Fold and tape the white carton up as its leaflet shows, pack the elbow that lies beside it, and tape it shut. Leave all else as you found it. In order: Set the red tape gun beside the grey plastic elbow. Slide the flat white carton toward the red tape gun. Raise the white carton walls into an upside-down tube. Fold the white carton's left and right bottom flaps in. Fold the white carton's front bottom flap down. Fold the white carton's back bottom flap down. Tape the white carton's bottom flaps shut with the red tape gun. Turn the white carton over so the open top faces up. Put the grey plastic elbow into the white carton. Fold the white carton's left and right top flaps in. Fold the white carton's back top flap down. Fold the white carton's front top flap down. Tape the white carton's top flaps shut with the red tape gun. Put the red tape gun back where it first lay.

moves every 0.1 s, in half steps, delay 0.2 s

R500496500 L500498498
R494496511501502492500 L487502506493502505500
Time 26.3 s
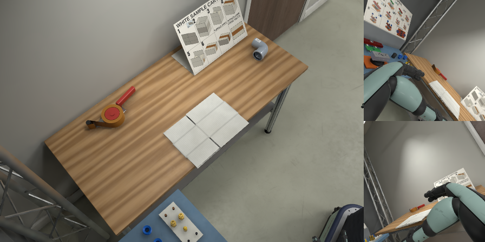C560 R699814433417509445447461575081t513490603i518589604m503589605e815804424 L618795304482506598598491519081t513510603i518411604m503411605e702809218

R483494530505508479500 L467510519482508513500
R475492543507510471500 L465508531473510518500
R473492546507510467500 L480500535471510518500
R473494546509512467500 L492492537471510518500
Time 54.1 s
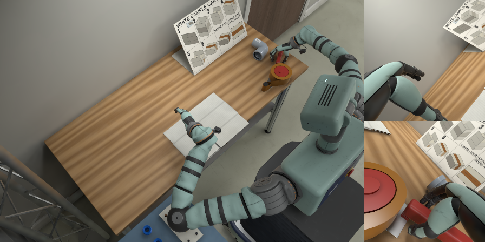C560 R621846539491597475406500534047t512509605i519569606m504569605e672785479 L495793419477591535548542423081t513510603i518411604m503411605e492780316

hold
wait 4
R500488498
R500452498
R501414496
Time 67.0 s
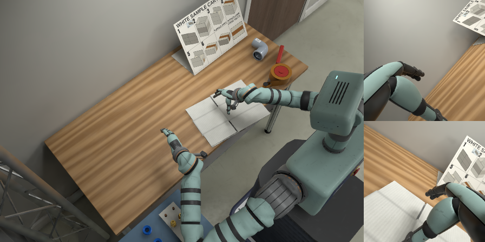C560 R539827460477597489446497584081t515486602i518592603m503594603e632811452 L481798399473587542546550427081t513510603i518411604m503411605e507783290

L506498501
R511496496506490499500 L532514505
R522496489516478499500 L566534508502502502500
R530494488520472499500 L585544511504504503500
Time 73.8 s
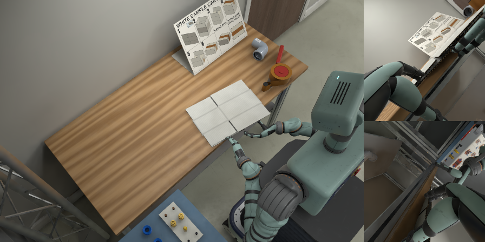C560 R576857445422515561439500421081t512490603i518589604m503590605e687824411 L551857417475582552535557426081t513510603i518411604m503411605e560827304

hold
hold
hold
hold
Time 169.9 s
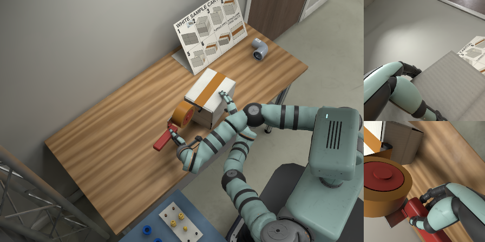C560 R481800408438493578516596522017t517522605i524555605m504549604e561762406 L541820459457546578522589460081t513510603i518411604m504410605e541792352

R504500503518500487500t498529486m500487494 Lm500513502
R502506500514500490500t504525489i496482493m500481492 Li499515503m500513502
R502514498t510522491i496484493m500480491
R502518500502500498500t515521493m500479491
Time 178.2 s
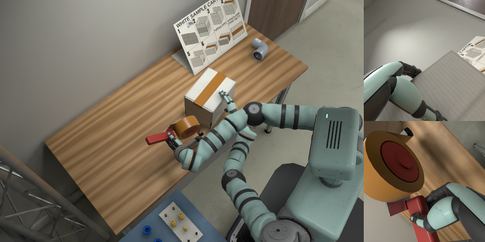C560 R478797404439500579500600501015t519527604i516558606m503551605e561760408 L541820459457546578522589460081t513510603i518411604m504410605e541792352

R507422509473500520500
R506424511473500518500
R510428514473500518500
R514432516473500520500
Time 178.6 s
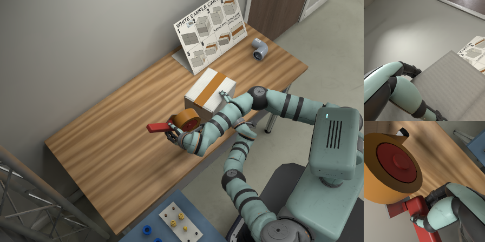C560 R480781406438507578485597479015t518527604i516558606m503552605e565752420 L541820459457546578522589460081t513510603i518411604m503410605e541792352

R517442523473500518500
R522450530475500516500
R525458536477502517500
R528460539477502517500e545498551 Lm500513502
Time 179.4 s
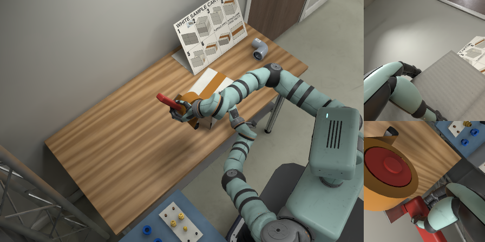C560 R488759418434520572460572444016t515526604i517557605m503553605e580748442 L541820459457546578522589460081t513510603i518411604m503410605e541792352

R530466541475500516500 Li500515503
R533470546475502516500 Lm500514501
R540478555479502515500
R545484562484500512500
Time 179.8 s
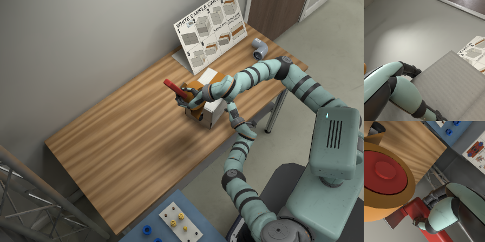C560 R495752427431524568451554431016t512526604i517555605m503553605e591750451 L541820459457546578522589460081t513510603i518411604m503410605e541792352

R548490568484500512500t494523490i500482493
R552494571482500511500
R553494573484500512500
R553494573484500512500
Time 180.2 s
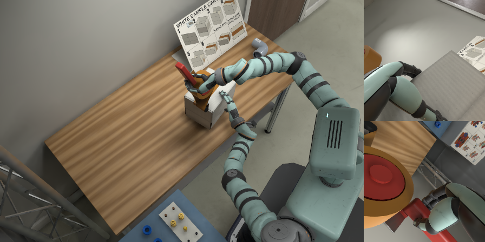C560 R504749441428526564446537424016t509525604i518555605m503554605e607754459 L541820459457546578522589460081t513510603i518411604m503410605e541792352

R552494571484500512500
R551496573484502512500t499523491i498485494m501489496
R551496573484502512500
R553498573484500510500
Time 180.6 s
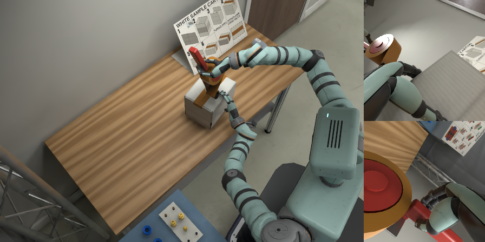C560 R516748457425528560443521420016t507525603i519553605m504554605e626757463 L541820459457546578522589460081t513510603i518411604m503410605e541792352

R555500575489500506500t501523492i499484494m500490497
R555502575493502505500
R555504575495502503500t502523491i499485494
R555504577498500502500t503524491
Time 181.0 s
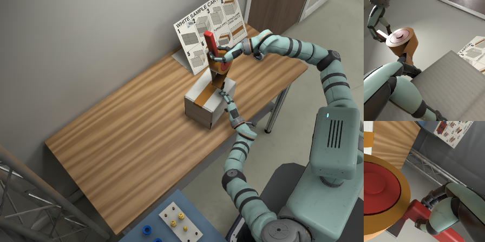C560 R528748474423529557442507419016t507525604i518553605m505554605e641758463 L541820459457546578522589460081t513510603i518411604m503410605e541792352

R555504577498500502500
R555504575498500502500t503525490
R555506575496502501500
R555506577496502501500t504525490
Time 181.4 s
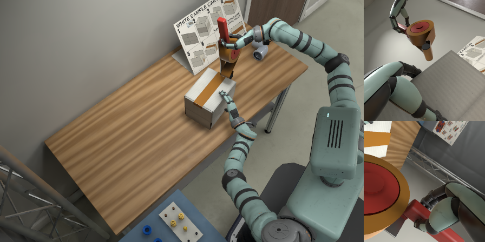C560 R541750491422528556442502419016t508524604i519552605m505553605e649762462 L541820459457546578522589460081t513510603i518411604m503410605e541792352

R555506577498500502500
R552506571498500502500
R530502541t504525491
R508498511
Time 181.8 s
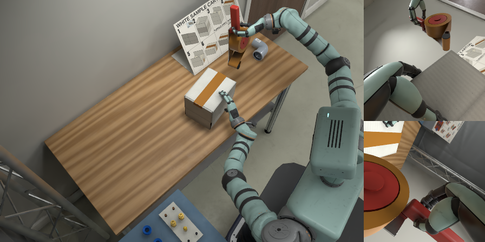C560 R553752508421528555442498418016t509524604i519553605m505553605e651766461 L541820459457546578522589460081t513510603i518411604m503410605e541792352

hold
Rt504525490m499491496
R498498498500502500500
hold
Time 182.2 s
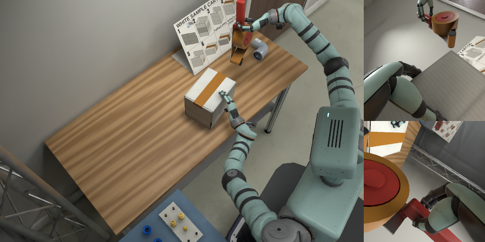C560 R557752514421528555442497419017t511524604i519553605m505553605e650766461 L541820459457546578522589460081t513510603i518411604m503410605e541792352

hold
Li499515503
hold
hold
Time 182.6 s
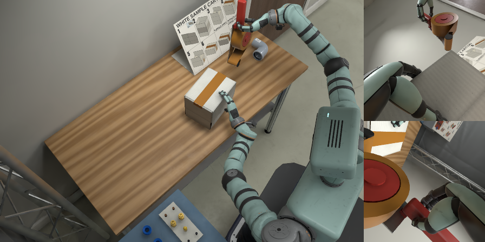C560 R557753514422528556441497419017t512524604i519553605m504552605e650766461 L541820459457546578522589460081t513510603i518411604m503410605e541792352

hold
Rt503526489i498484493m500492497
hold
hold
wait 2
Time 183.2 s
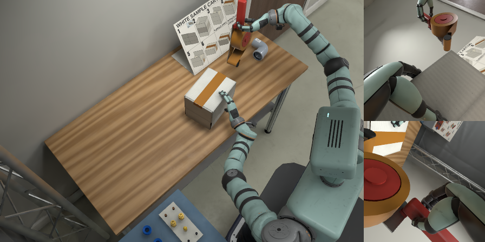C560 R557753514422528556441497419016t513524604i517554605m504552605e650766461 L541820459457546578522589460081t513510603i517411604m503410605e541792352

R500496498498498500500 Lm501513501
hold
R498496498500500500500
Li500515503m500513502
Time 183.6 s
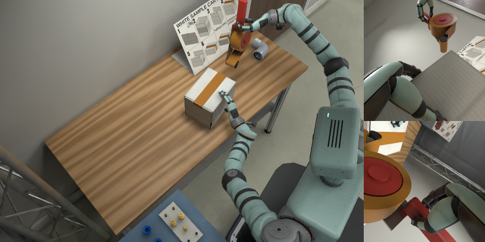C560 R557753514421528555442496419016t514524604i517554605m504552605e650766461 L541820459457546578522589460081t513510603i517411604m503410605e541792352

hold
hold
hold
Rt501525490m500493497
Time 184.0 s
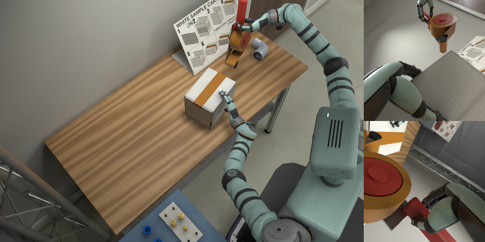C560 R557753514421528555442496419016t514524604i517554605m504552605e649766461 L541820459457546578522589460081t513510603i518411604m504410605e541792352

hold
hold
hold
hold
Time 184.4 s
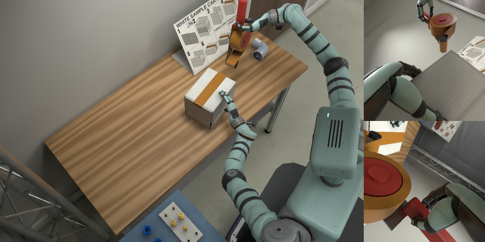C560 R557753514421528555442496419016t514524604i517554605m504552605e649766461 L541820459457546578522589460081t513510603i518411604m504410605e541792352

hold
hold
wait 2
Rt500525490m500493498
hold
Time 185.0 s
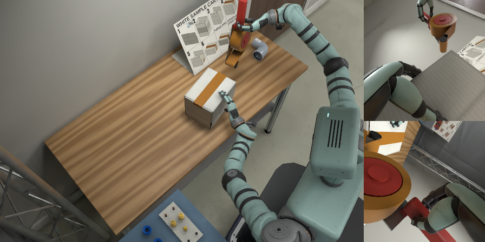C560 R557753514421528555442496419016t514524604i517554605m504552605e649766461 L541820459457546578522589460081t513510603i518411604m504410605e541792352

hold
hold
hold
Lm500514501
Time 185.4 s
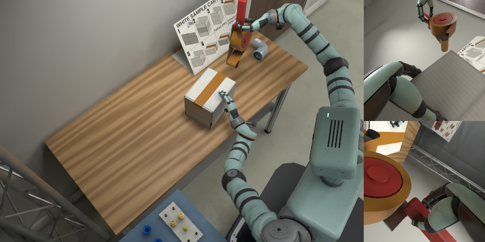C560 R557753514421528555442496419016t513524604i517554605m504552605e649766461 L541820459457546578522589460081t513510603i518411604m504410605e541792352

hold
hold
hold
hold
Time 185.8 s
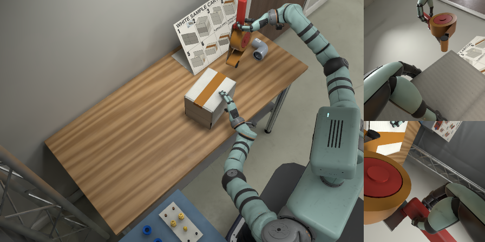C560 R557753514421528555442496419016t513524604i517554605m504552605e649766461 L541820459457546578522589460081t513510603i518411604m504410605e541792352

hold
hold
hold
hold
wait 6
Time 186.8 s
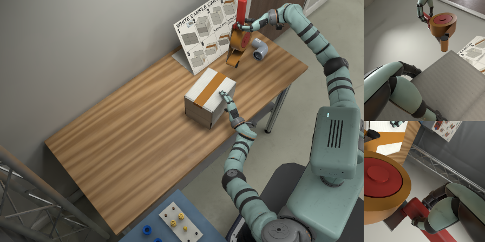C560 R557753514421528555442496419016t513524604i517554605m504552605e649766461 L541820459457546578522589460081t513510603i518411604m504410605e541792352

Li499515503
hold
Rt499525490
hold
hold
Lm500513501
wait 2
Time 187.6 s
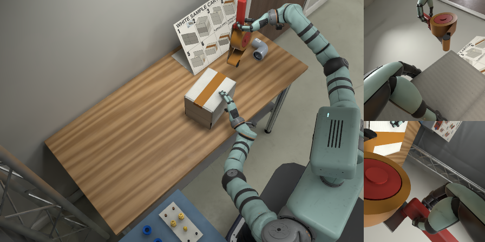C560 R557753514421528555442496419016t512524604i517554605m504553605e649766461 L541820459457546578522589460081t513510603i518411604m503410605e541792352

hold
hold
Lm500513502
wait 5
R501542496504500515500
R501582494506502525500t502525490i500483494m500492497
R501574496503502519500 Li500515503
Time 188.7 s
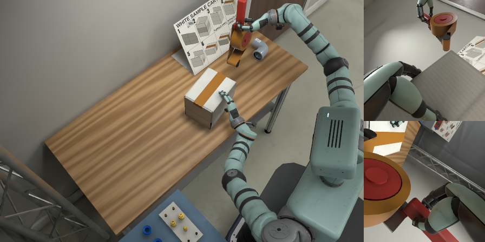C560 R557753514421526555442496419016t512524604i517554605m504553605e649766461 L541820459457546578522589460081t513510603i518411604m503410605e541792352

R497548493498502510500
R492532487497500504500e502526490
R489526482496500501500e503518492
R487520480496500501500e499518492
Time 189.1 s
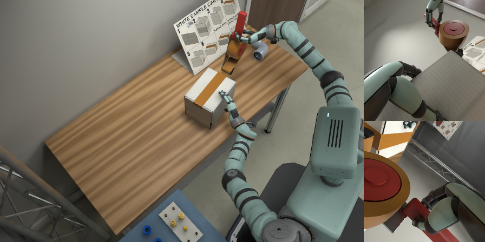C560 R557768513419516556442489419016t512524604i517554605m504553606e650782456 L541820459457546578522589460081t513510603i518411604m503410605e541792352

R483514477498500502500e499516492
R482508473497500504500e499514494 Lm500514501
R480504471495498503500e499512494
R480500471495498503500
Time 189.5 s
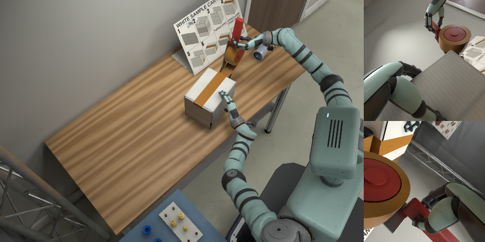C560 R554773509419516556442486420016t512524604i518553605m504553606e651786455 L541820459457546578522589460081t513510603i518411604m503410605e540792352

R480498473496500501500
R480496473496500501500t506525490i500485494m500490495
R482496473495500503500
R482498473495500503500
